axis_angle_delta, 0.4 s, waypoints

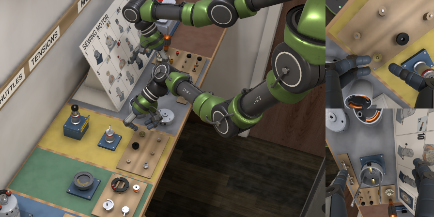R 637 -242 128, 0 0 -100, 100 0 0, 126, tips 0 -75 146, 12 74 147, -12 74 147. L 559 0 46, 4 5 -100, 66 75 6, 31, tips 0 24 130, 12 -23 131, -12 -23 130. Camera 64 1217 1441, 23 -67 -70, -92 -39 7

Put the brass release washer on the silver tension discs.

right position: 0.0 0.0 0.0
left position: -0.3 -0.3 -2.8; rotation: -0.92 0.32 -0.24 0.3; gripper: 3.1; thumb: 0.0 0.0 0.0; index: 0.0 0.0 0.0; middle: 0.0 0.0 0.0
